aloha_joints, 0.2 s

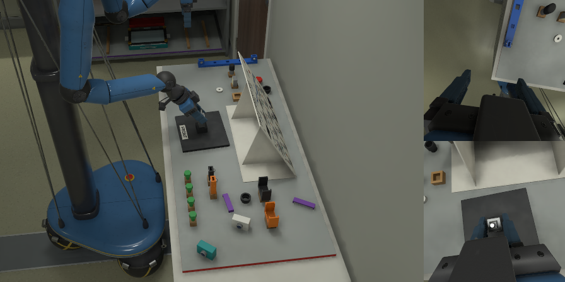R joints -21 -20 102 -13 -48 24, 417 -128 93, 57 4 -82, 6 -100 -1, 33. L joints 23 2 114 0 -115 -23, 411 354 232, 0 0 -100, 0 -100 0, 94. Torso joints 831. Base. Camera 257 -1551 1348, 10 71 -70, 99 -13 0
[0.405, 0.033, 1.983, 0.002, -2.012, -0.405, 1.00, -0.367, -0.355, 1.774, -0.228, -0.837, 0.411, 0.35, 0.831, 0.000, 0.000, 0.000]

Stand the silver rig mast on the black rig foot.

[0.403, 0.035, 1.977, 0.001, -2.009, -0.403, 1.00, -0.367, -0.358, 1.780, -0.228, -0.839, 0.411, 0.35, 0.831, 0.000, 0.000, 0.000]
